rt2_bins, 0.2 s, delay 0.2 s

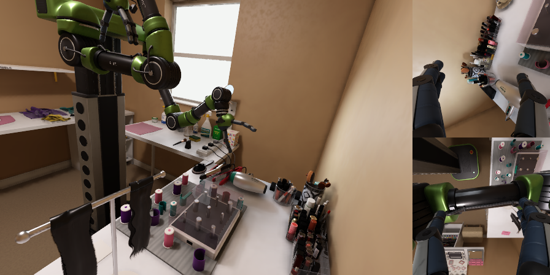R 263 -217 673, 0 0 -100, 100 0 0, 126, tips 0 -75 146, 12 74 147, -12 74 147. L 711 60 328, 81 -21 -54, -57 -11 -81, 126, tips 0 75 145, 12 -74 147, -12 -74 147. Base. Camera 858 -758 593, -34 88 -32, 91 40 12

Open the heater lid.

0 126 132 129 128 128 128 0 128 128 128 128 128 128 128 128 128 127 131 129 127 128 128 0 128 128 128 128 128 128 128 128 128 136 118 128
